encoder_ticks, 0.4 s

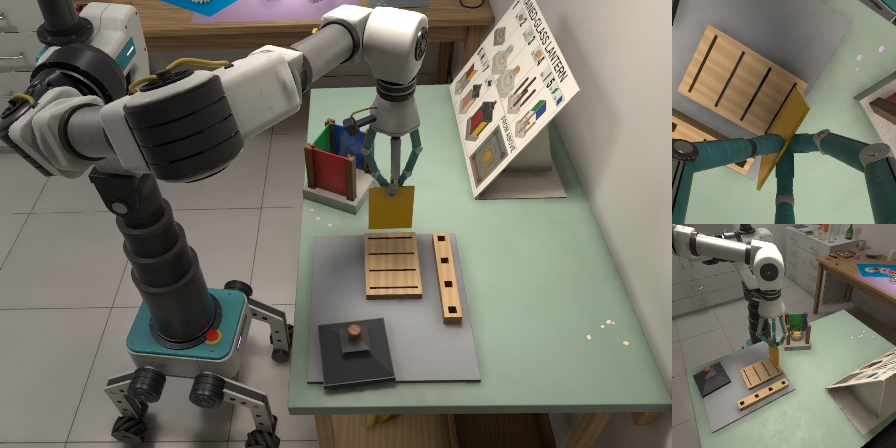R joints 123 31 -111 109 112 -78 -26, 554 -80 1001, 0 0 -100, -12 99 0, 0, tips 0 -7 199, 4 3 199, -4 3 199. Torso joints 310. Base. Camera 580 -836 1705, -12 68 -72, 99 12 -4
3447,2404,787,3292,3323,1159,1751,0,0,-7,199,4,3,199,-4,3,199,310,0,0,2048

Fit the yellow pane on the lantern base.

3470,2384,838,3278,3365,1113,1609,31,0,15,189,-19,-16,185,20,-16,185,310,0,0,2048
